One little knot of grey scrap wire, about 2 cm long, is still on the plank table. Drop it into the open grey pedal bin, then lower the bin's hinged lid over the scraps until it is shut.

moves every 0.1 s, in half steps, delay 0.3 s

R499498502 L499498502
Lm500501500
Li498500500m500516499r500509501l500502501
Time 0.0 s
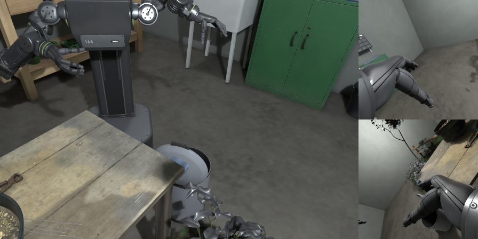C539 R415601468597509520517529406080t513490603i518589604m503590605r489590602l476588586e313634510 L539592506535590474407530481080t513510603i518411604m503411605r489410602l476412586e513528581

Li497500500m500537488r500536496l502520506
R499500502 Li496500500m501546468r502553473l505545497
L499500502i497500500m502534464r502542457l506551473
Lm501514474r502518463l503530461
Ll501509472
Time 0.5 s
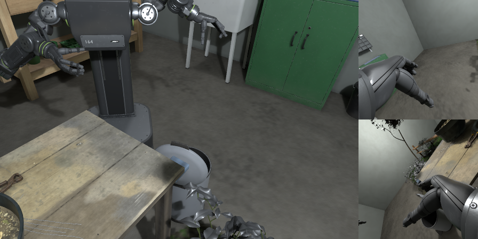C539 R415601468597509520517529406080t513490603i518589604m503590605r489590602l476588586e313633510 L539591506535590474407530481068t513510603i515411604m504449591r489449595l479436591e512528581

Lm500501495l500500487
Lm500500496r500500496l501500495
L496506499497500507500t500494501i500505501e496498499
L491516494492498516500t500491500i499510498e493494497
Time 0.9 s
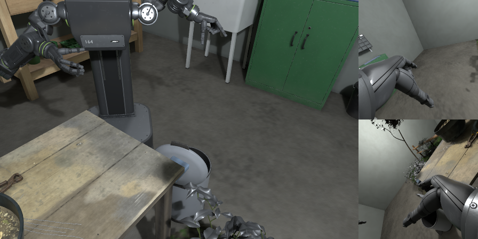C539 R415601468597509520517529406080t513490603i518589604m503590605r489590602l476588586e313634510 L539592506535590474407530481061t513511603i513411604m505463565r491467559l482468553e513528581

L485528490486496531500t500489495i500512493e502502501
L479540483481494542500t500487488i500513487e519518505
L471546476477492553500t500489488i500511490e539536511
L465548469472492560500t500489491i500509494e549550511
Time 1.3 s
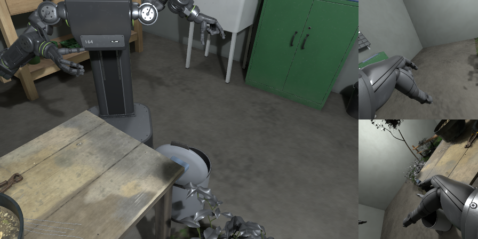C539 R415601468597509520517529406080t513490603i518589604m503590605r489590602l476588586e313634510 L538594505528591471405523480045t513501603i513423602m505463562r491467556l482467550e512528581

L458544464470492566500t500498499i500501499
L453540462469492567500t500492499i501508497m500500498r500500498l500500498
L450532459469490567500t500497499i500503499m501500500r500499500l500499500
L447526455469490567500t501491497i501508498m500500499r500499498l500499499
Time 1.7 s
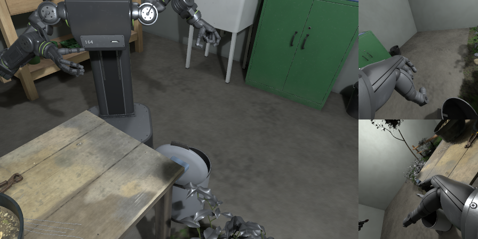C539 R415601468597509520517529406080t513490603i518589604m503590605r489590602l476588586e313634510 L532602500501591459404490474027t513488591i513434592m505463562r491467556l482467550e519534582

L446518451470488566500t501500499i500498501m500500501r500500501l500500501
L445510448470488566500t500502500
L446502447472488566500
L446494447471488568500
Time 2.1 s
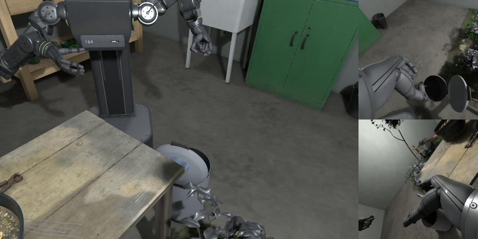C539 R415601468597509520517529406080t513490603i518589604m503590605r489590602l476588586e313634510 L523606492472578444417451474017t514482590i514440590m505463561r492466554l482467549e527545583

L448488445471488568500
L452480447471486568500
L455474446473486569500
L459468445474486567500
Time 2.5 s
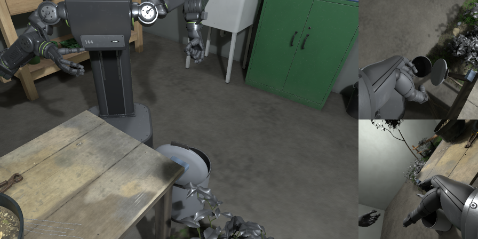C539 R415601468597509520517529406080t513490603i518589604m503590605r489590602l476588586e313634510 L514605483452553430442421479022t513485590i514437591m505463562r492466556l482467550e534556582

L462464444476486568500
L468460445478484569500
L472456444479484569500
L477454444479482569500
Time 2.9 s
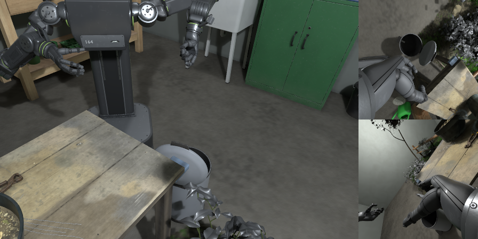C539 R415601468597509520517529406080t513490603i518589604m503590605r489590602l476588586e313634510 L506600473444523421477403489022t513485590i514437591m505463562r492466556l482467550e538566579

L483452444481482570500
L488452444483482571500
L494452444485482571500
L498452444488482570500
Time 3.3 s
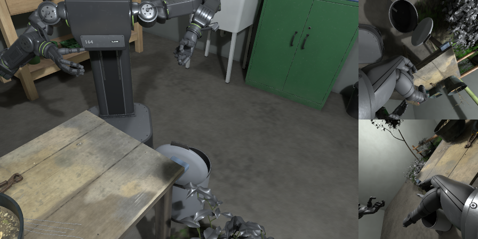C539 R415601468597510520517529406080t513490603i518589604m503590605r489590602l476588586e313634510 L503592464449492415516401499022t513485590i514437591m505463562r492466556l482467550e541575575

L503456443489482571500
L507458445491482572500
L509462443493482572500
L514468441496482571500
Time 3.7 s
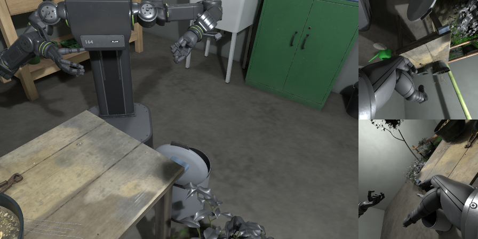C539 R415601468597510520517529406080t513490603i518589604m503590605r489590602l476588586e313634510 L503584454465469412553415509022t513485590i514437591m505463562r492466556l482467550e543583569

L517474440499482573500
L518480438502484572500
L516486437505484571500
L516492437507484571500
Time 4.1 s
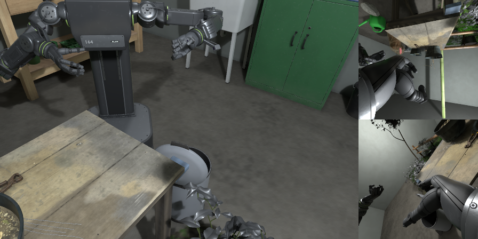C539 R415601468597510520517529406080t513490603i518589604m503590605r489590602l476588586e313634510 L506578445489457410580443517022t513485590i514437591m505463562r492466556l482467550e543592561

L513500434511484571500
L511508433513486572500
L505518431517486571500
L499526431520488570500
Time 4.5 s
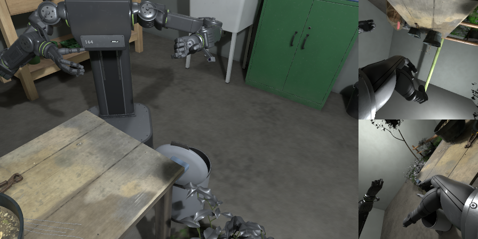C539 R415601468597510520517529406080t513490603i518589604m503590605r489590602l476588586e313634510 L510577434514462409595477524022t513485590i514437591m505463562r492466556l482467550e541600551

L492534428524488570500
L483540429528490567500
L474548430530492565500
L463554430533492564500
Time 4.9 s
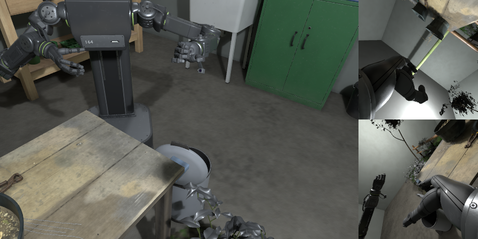C539 R415601468597509520517529406080t513490603i518589604m503590605r489590602l476588586e313634510 L511581422532480407595513530022t513485590i514437591m505463562r492466556l482467550e538604541

L452560432538494562500
L440564434541496561500
L427570439544498558500
L415574443547500557500e454490424
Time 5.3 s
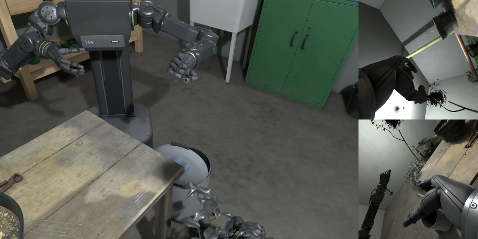C539 R415601468597509520517529406080t513490603i518589604m503590605r489590602l476588586e313634510 L507590410538510408583539538022t513485590i514437591m505463562r492466556l482467550e534605529

L401576451552502555500e449488422
L388576456555504552500e444482422
L378576467557506546500e442474424
L368576476559508542500
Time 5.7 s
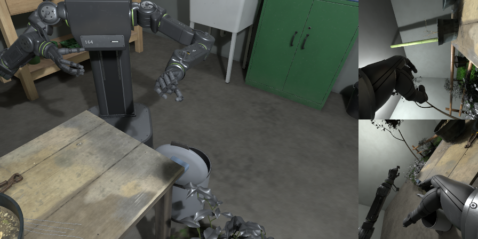C539 R415601468597509520517529406080t513490603i518589604m503590605r489590602l476588586e313634510 L494603401530543415568553551022t513485590i514437591m505463562r492466556l482467550e527603517

L359574488562508539500
L353572498563510536500
L347568511565512532500
L345566523566516528500
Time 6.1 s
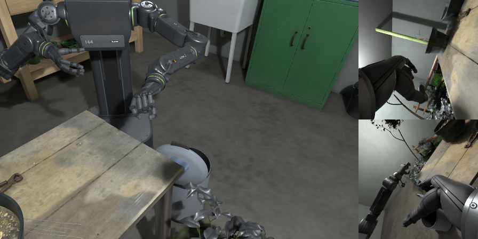C539 R415601468597509520517529406080t513490603i518589604m503590605r489590602l476588586e313634510 L473617396512574433557550565022t513485590i514437591m505463562r492466556l482467550e517600506

L345562534568518524500
L347562545570518519500
L362558551565518515500
L383556551561516509500
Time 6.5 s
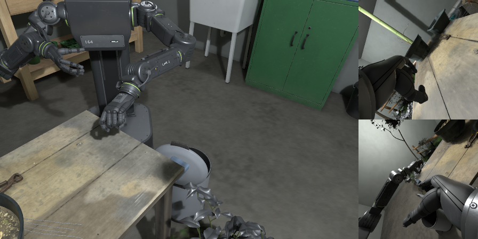C539 R415601468597509520517529406080t513490603i518589604m503590605r489590602l476588586e313634510 L448629399494593464555533577022t513485590i514437591m505463562r492466556l482467550e504598495

L416550545549514506500
L446546535540510503500
L470534523526506499500
hold
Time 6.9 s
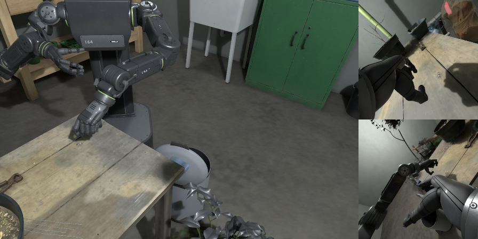C539 R415601468597509520517529406080t513490603i518589604m503590605r489590602l476588586e313634510 L428639407486599499561509579022t513485590i514437591m505463562r492466556l482467550e488599489

L495506507
L500500504502500501500
hold
hold
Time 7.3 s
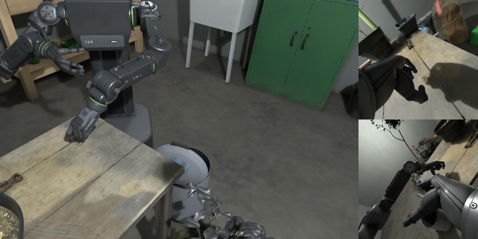C539 R414601468597509520517529406080t513490603i518589604m503590605r489590602l476588586e313634510 L424643410487599511563500578022t513485590i514437591m505463562r492466556l482467550e483600488

hold
hold
hold
hold
L503498503
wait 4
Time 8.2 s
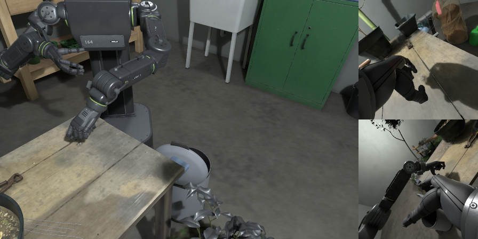C539 R414601468597509520517529406080t513490603i518589604m503590605r489590602l476588586e313634510 L424643411486598511563500578022t513485590i514437591m505463562r492466556l482467550e483601488

L500500500498502499500
L498504499497504497500
L494508498496506494500
L494510498494508493500
L493510495494508493500
L495510496494508493500
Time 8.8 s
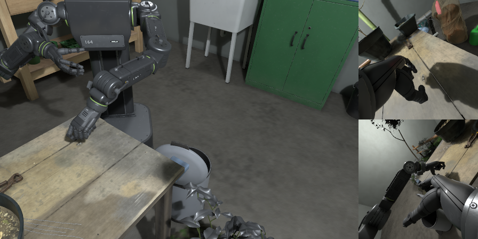C539 R415601468597509520517529406080t513490603i518589604m503590605r489590602l476588586e313634510 L424644410487599510564500577022t513485590i514437591m505463562r492466556l482467550e482601488

L495510496494508493500
L494512498493508495500
L495512496493508495500
L495512496493510495500
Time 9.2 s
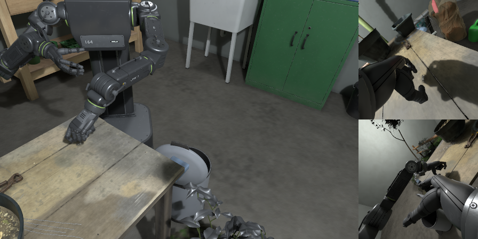C539 R415601468597509520517529406080t513490603i518589604m503590605r489590602l476588586e313634510 L423646409491599508567500574022t513485590i514437591m505463562r492466556l482467550e479601487

L493510495494510493500
L493510497494508493500
L493510497492508493500
L495512496492508493500
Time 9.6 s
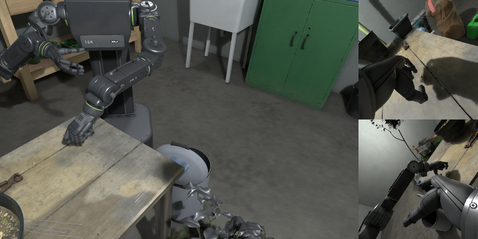C539 R415601468597509520517529406080t513490603i518589604m503590605r489590602l476588586e313634510 L422648408495600505571500571022t513485590i514437591m505463562r492466556l482467550e477602487

L495510496494508493500
L496510499495506496500
L500508500
L499506502
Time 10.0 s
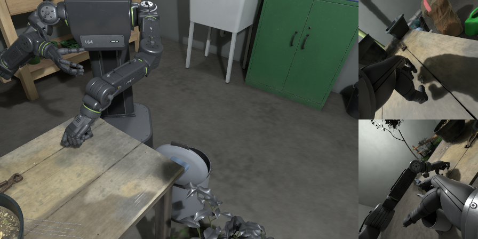C539 R414601468597509520517529406080t513490603i518589604m503590605r489590602l476588586e313634510 L421650407499600501574500567022t513485590i514437591m505463562r492466556l482467550e474602487

L501506503
L501506503
L501506503
L501506503
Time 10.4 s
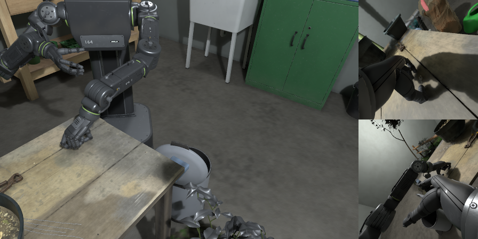C539 R414601468597509520517529406080t513490603i518589604m503590605r489590602l476588586e313634510 L421651407500600500575500566022t513485590i514437591m505463562r492466556l482467550e473603487

L501508503
L501498503i499499501
hold
hold
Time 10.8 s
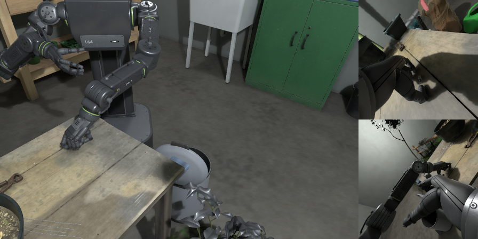C539 R414601468597509520517529406080t513490603i518589604m503590605r489590602l476588586e313633510 L421652407500600500575500566022t513485590i514437591m505463562r492466556l482467550e473603487

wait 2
Li499499501
Lt501497500i500503501
Lt501495500i501505500
hold
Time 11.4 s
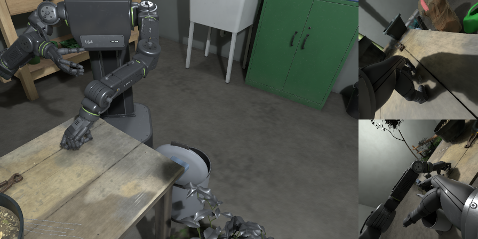C539 R414601468597509520517529406080t513490603i518589604m503590605r489590602l476588586e313634510 L421652407500600500575500566022t513485590i513437591m505463562r492466556l482467550e473603487

Lt500497500i500505500
Lt500498500i500505500
Lt500498500
Lt501498500i501505500
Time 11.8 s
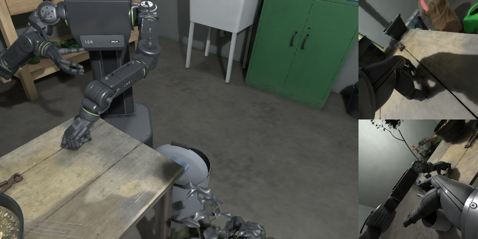C539 R414601468597509520517529406080t513490603i518589604m503590605r489590602l476588586e313634510 L421652407500600500575500566015t514480590i514442591m505463562r492466556l482467550e473603487

Lt501497500i501505500
Lt500497500
Lt499500500i499500500
L501500503t500499499i500502499m500500499r500500499l500500499
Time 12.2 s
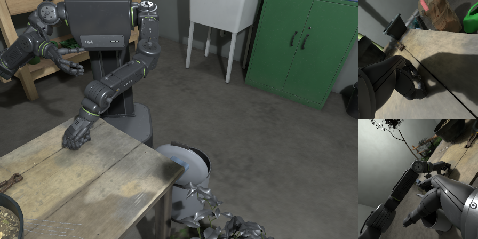C539 R414601468597509520517529406080t513490603i518589604m503590605r489590602l476588586e313634510 L421652407500600500575500566010t515478591i515447591m505463562r492466556l482467550e473603487

Lt500498499i500503499m500500498r500500498l500500498
L501500503m500500497r500500497
L503500503t500498500m500500497l501500498
L503502503t500498500i500502500r500500498l501499498
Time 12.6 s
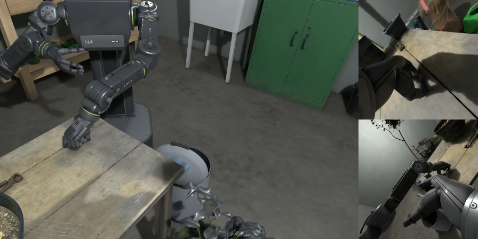C539 R414601468597509520517529406080t513490603i518589604m503590605r489590602l476588586e313634510 L421652407500600500575500566007t514476590i515449591m505463561r492466555l482467549e473603487

Lr500499498
L501504503t500498500m500500499
Li500502500
L501502503
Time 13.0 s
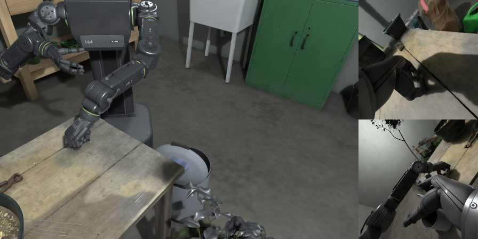C539 R414601468597509520517529406080t513490603i518589604m503590605r489590602l476588586e313633510 L421652407500600500575500566004t514474590i515451591m505463558r492466552l482466547e473603487

Lt500499500
Lt500498500
Li500501500
hold
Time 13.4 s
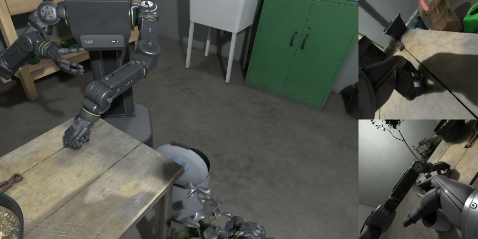C539 R414601468597509520517529406080t513490603i518589604m503590605r489590602l476588586e313634510 L421652407500600500575500566002t514473590i516453590m505463557r492466551l482466546e473603487

Li500502500
hold
hold
Lt500499500
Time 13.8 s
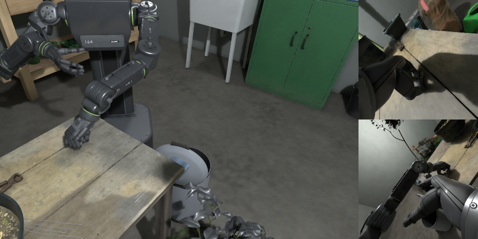C539 R414601468597509520517529406080t513490603i518589604m503590605r489590602l476588586e313634510 L421652407500600500575500566000t514471589i516454590m505463557r492466551l482466546e473603487

hold
hold
Li500501501
L501500503500492500500
L501500503500484500500t500499500
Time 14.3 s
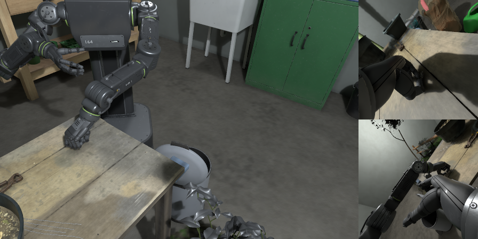C539 R414601468597509520517529406080t513490603i518589604m503590605r489590602l476588586e313634510 L421652407500600500575500566000t514470589i516454590m505463557r492466551l482466546e473603487

L503502503500472500500i500501500
L503500503500464500500t500499500i500501500
L501498503500504500500t500499500i500501500
hold
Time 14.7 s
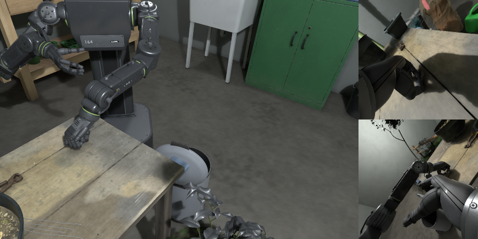C539 R414601468597509520517529406080t513490603i518589604m503590605r489590602l476588586e313634510 L421652407500600500572500569000t514470589i516455590m505463557r492466551l482466546e474603487

Lt500499500i500501500
hold
hold
Lt500499500i500501500
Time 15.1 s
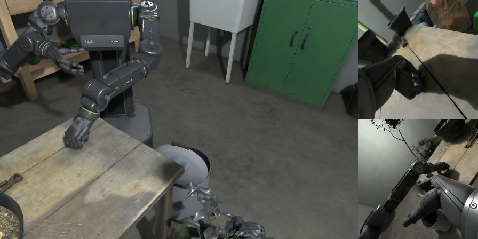C539 R415601468597509520517529406080t513490603i518589604m503590605r489590602l476588586e313634510 L421652407500600500571500571000t514469589i516456590m505463557r492466551l482466546e474603487

hold
Li500500501
Lt500505501i499494501m500500502r500500501l500500501
Lt500510501i498487501m500500504r500501502
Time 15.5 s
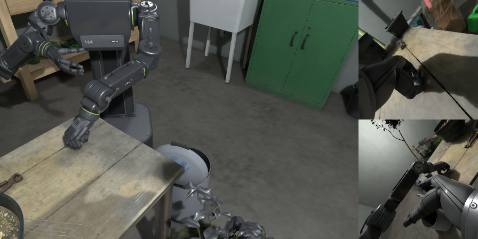C539 R414601468597509520517529406080t513490603i518589604m503590605r489590602l476588586e313634510 L421652407500600500572500569000t514468590i516457590m505463557r492466551l482466546e474603487

Lt500511501i498486501m500500505r500501503l500500501
Lt500509501i499488501l500500501
Lt500506500i499492500r500500502l500500501
Li499495500l500500501
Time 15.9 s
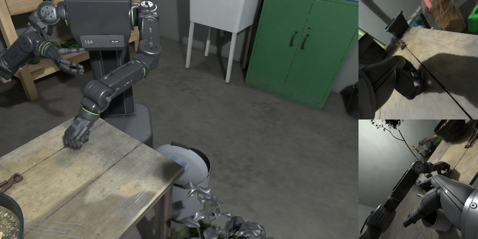C539 R414601468597509520517529406080t513490603i518589604m503590605r489590602l476588586e313634510 L421652407500600500572500570006t514474590i515448591m505463560r492466553l482466547e474603487

Lt499503500l500500501
Lt500499500i500501500l500501502
Lt500497500i500503500m500500498r500499498l500501500
L501492503m500500497r500500498l500500498
